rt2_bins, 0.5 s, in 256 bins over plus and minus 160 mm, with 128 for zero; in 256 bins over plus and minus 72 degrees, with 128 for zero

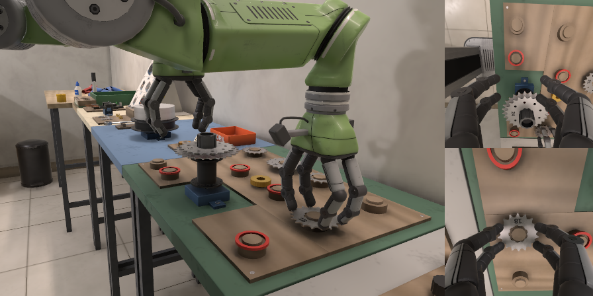R 457 -186 28, 0 0 -100, 1 100 0, 51, tips 19 -33 146, 18 34 146, -18 33 146, -18 -34 147. L 342 80 119, 0 -1 -100, 100 0 0, 67, tips 19 43 146, 18 -40 146, -18 -40 146, -18 40 146. Base. Camera 104 -527 245, 47 85 -25, 88 -48 1

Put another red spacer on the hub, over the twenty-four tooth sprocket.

0 128 128 128 128 128 128 181 128 128 128 128 128 128 128 128 128 128 128 128 122 154 85 128 128 128 158 128 122 128 128 132 128 128 133 128 128 124 128 128 128 128
